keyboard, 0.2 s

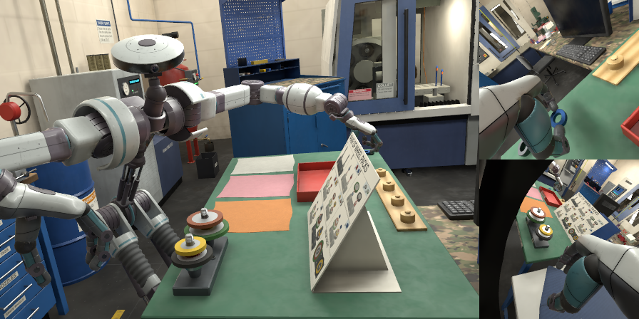R -327 320 581, -1 100 -1, 80 1 60, 58, tips 21 18 154, 30 97 155, 6 97 155. L 499 505 1641, 4 100 -1, -92 4 40, 19, tips 24 -31 133, 26 -85 135, 9 -56 79. Base. Camera 546, -3 28 96, 99 11 0

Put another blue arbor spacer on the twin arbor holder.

L> a15 r15 s7 e1 x15
